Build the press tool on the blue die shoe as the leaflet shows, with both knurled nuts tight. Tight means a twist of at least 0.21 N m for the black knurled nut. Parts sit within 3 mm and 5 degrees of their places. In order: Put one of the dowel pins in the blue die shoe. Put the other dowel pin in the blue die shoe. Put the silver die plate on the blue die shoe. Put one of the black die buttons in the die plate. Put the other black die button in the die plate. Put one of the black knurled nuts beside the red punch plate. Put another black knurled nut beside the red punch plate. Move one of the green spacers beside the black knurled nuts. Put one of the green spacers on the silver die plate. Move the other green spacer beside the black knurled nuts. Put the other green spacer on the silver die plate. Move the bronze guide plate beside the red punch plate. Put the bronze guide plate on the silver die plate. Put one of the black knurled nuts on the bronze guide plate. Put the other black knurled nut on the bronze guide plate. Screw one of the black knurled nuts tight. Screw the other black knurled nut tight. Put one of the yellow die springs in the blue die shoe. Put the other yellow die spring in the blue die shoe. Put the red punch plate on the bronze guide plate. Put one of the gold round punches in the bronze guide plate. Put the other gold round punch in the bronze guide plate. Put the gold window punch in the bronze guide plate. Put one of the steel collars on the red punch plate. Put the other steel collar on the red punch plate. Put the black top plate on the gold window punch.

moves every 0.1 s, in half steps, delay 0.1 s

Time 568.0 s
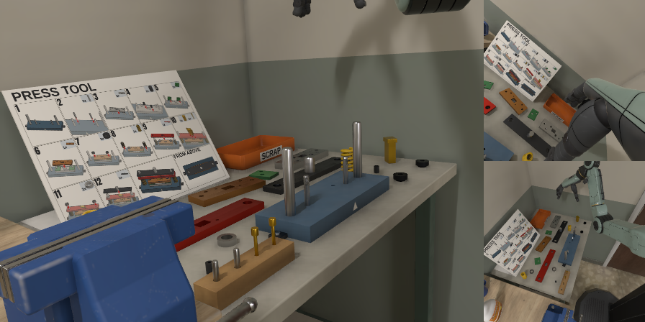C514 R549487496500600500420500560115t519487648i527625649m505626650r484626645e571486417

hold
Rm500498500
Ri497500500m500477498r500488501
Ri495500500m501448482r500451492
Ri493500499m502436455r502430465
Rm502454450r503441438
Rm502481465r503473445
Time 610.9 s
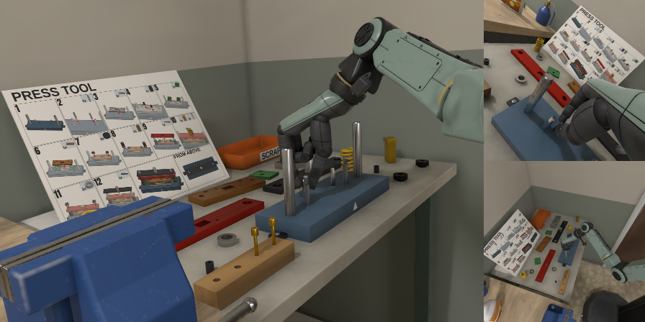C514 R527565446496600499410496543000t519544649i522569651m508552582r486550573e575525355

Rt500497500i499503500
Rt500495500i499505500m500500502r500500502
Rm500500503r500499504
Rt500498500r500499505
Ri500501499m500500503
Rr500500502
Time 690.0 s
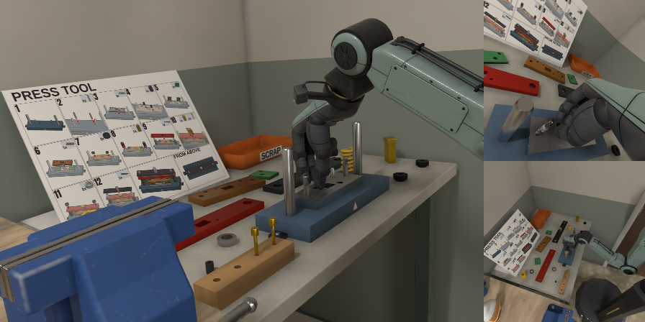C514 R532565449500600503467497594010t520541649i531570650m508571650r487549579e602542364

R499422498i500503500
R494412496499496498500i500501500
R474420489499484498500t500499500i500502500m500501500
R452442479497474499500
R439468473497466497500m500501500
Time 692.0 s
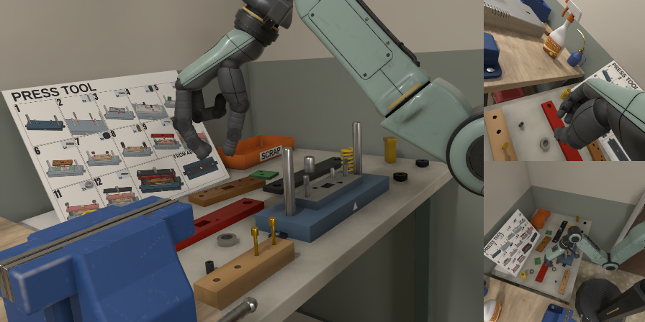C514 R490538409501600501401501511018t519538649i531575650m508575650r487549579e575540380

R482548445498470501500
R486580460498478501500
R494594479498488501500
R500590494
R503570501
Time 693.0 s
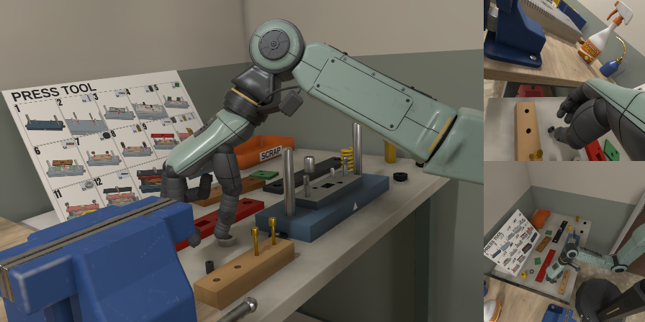C514 R486565396500600501401501486018t519538649i531575650m508575650r487549579e587542373

hold
R502520499
R502538499498500501500
R502542499
R502536499
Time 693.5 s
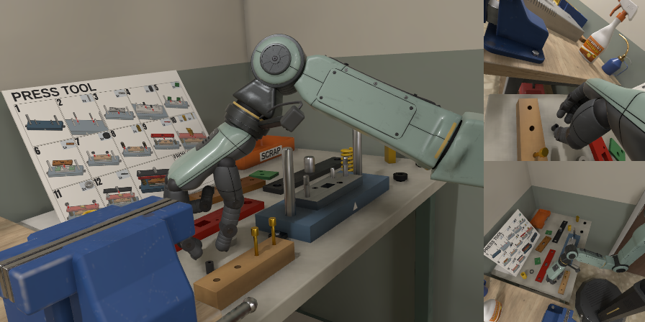C514 R486570396500600500401500486018t519538649i531575650m508575650r487549579e589542373

R500528500
R500520500
R500510500
hold
hold
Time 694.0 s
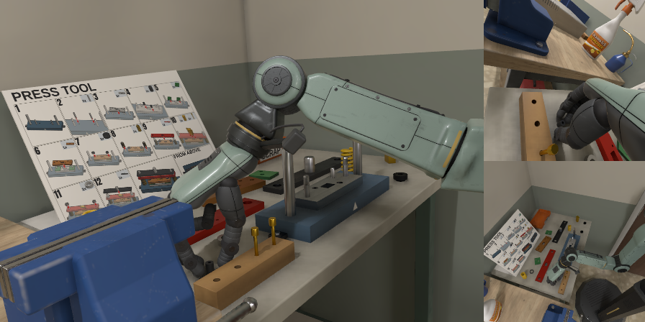C514 R486576396500600500401500487018t519538649i531575650m508575650r487549579e591542372

Rt500503500i500497500m500498500
Rt500506500i500494500m500495500
Ri500494500m500495500
Rt500505500i500494500m500495500
Rt500505500i500494500m500495500
Rt500505500i500494500m500495500
Rt500502499i499498499m500499499
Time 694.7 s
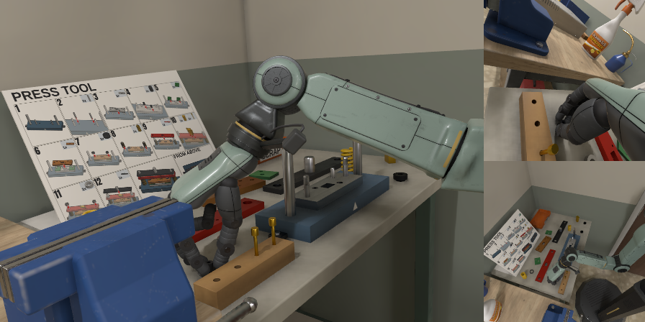C514 R486576396500600500401500487004t520544649i531567651m508568650r487549579e591542372

Rt500506497i499497498m500498498r500500498
Rr500500496
Rt501507498i499496499m500497499
Rt501506499r500500497
R500498500r500500497
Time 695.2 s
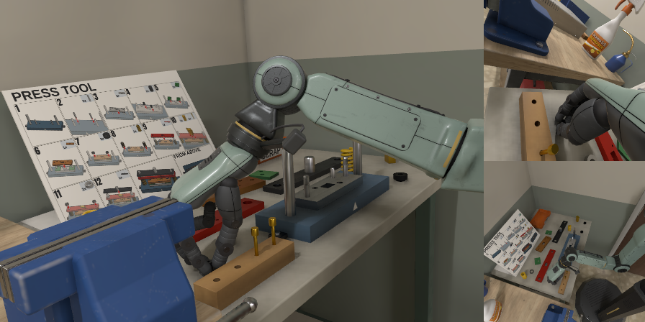C514 R486576396500600500401500487001t520546648i531566650m508567650r487549576e591542372

R500492500r500500497
R500482500r500501497
R500476500
R500472500
R500470500r500501499
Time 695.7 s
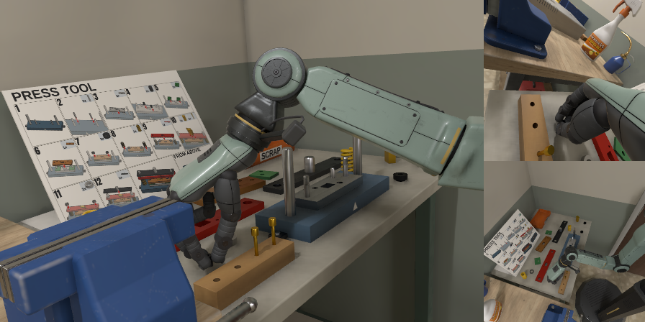C514 R486573396500600500401500487001t520546649i531565650m508567650r487550572e590542372

R500472500
R500482500
hold
hold
hold
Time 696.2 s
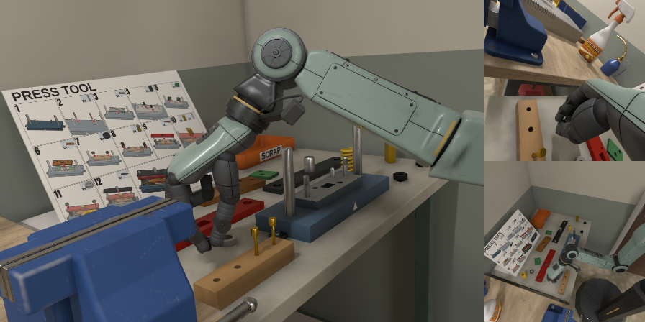C514 R486567396500600500401500486001t520546649i531565650m508567650r487551571e588542373

R502484516
R505472539500502500500
R509478570500506500500
R510492593500508500500
R512498603499508498500
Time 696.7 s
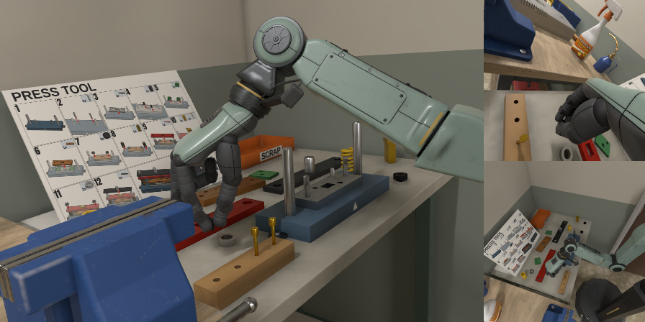C514 R488563410500600500400500490001t520546649i531565650m508567650r487551571e584541377

R515496604502510499500
R521496604502510499500
R530498600502510499500
R545496594502512499500
R560496583500512500500
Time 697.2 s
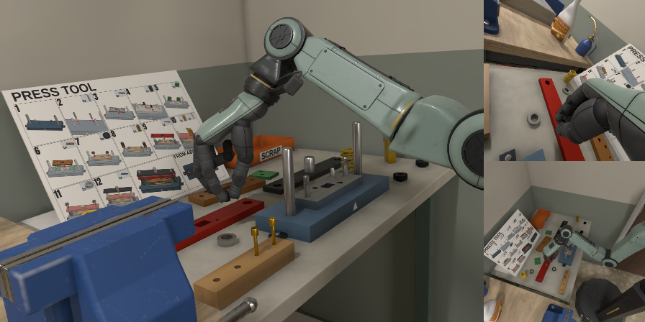C514 R494562436500600499400500498001t520546649i531565650m508567650r487551571e580540385

R577496566501512502500
R590496552503510501500
R599496535502510499500
R602498523500510500500
R604498516500510500500
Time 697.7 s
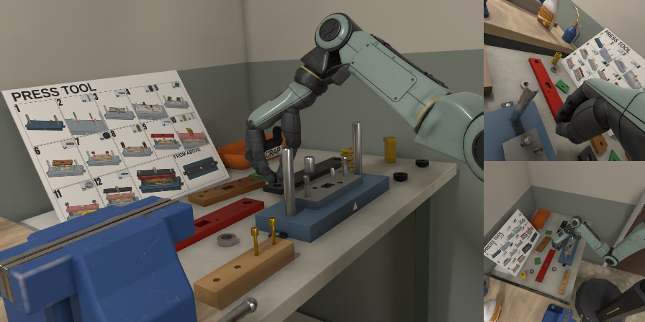C514 R517561451498600499400498509001t520546649i531565650m508567650r487551571e586540387

R604498511500510500500
R596498508500508500500
R583502507499506498500
R555514503498504496500
R527522502499502498500
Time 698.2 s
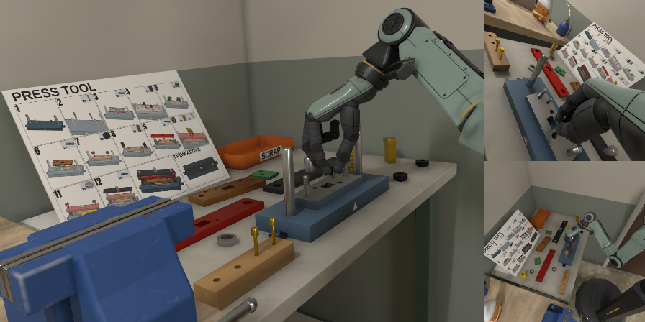C514 R542561455496600500401496517001t520546649i531565650m508567650r487551571e594542380

R511518500
R504508500
hold
hold
hold
R500504500500502500500
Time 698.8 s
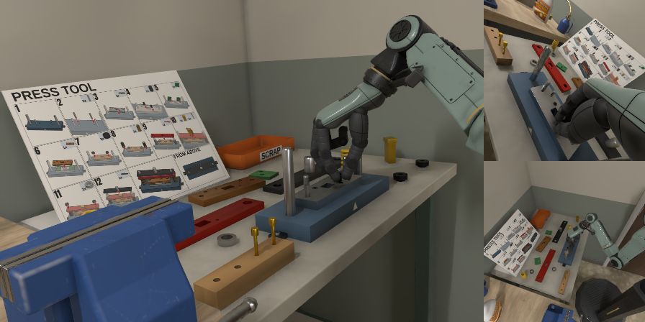C514 R545564455497600499402497517001t520546649i531565650m508567650r487551571e595542378

R502506499
R501504497
hold
hold
hold
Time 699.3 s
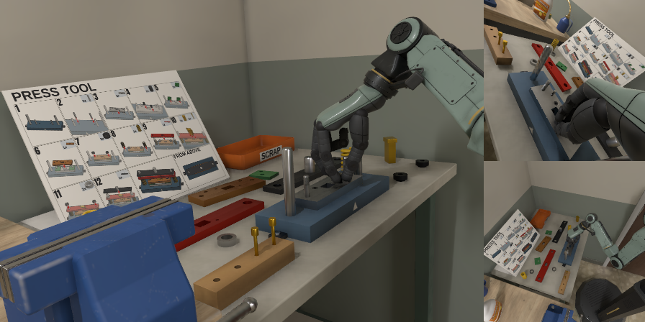C514 R545565455497600499402497518001t520546649i531565650m508567650r487551571e595542377

Rt500503499i500498499m500498499
Rt499500500i500500501m500500501
Rt500499500i500501500m500501500
hold
Rt500499500i500501499m500501499
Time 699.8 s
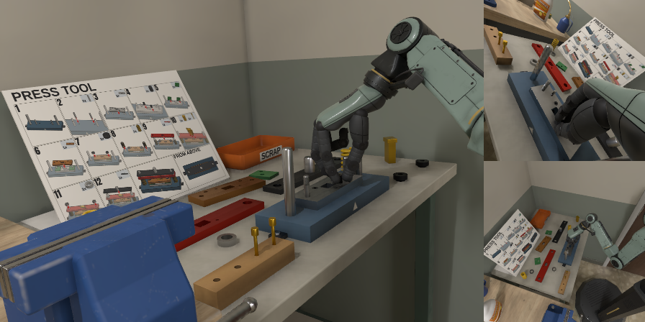C514 R545565455497600499402497518003t519545649i531566651m508568651r487551571e595542377

Rt500499500i500502500m500502500
Rt500497500i500504500m500504500
Rm500503500
Ri500503500m500501500r500499503
Ri500501500m500499500r500498505
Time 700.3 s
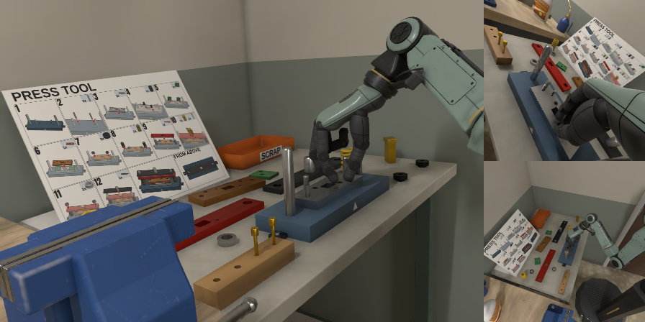C514 R545565455497600499402497518010t519541649i531570650m508572650r487551571e595542377

Rr500499506
Rt500501500m500499500r500499505
Rr500500504
hold
hold
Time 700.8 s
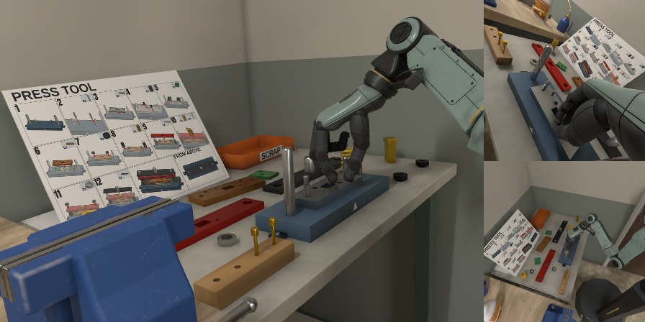C514 R545565455497600499402497518010t519542649i531571650m508571650r487549579e595542377

R500476500t500497500i500502500m500503500
R501450502500502500500t500499500i500500499m500501500
R505430502500506500500t500496500i500503500m500504500
R512426502497510499500t500493500i500506500m500506500
R523448504499522498500t500490500i500510500m500509500
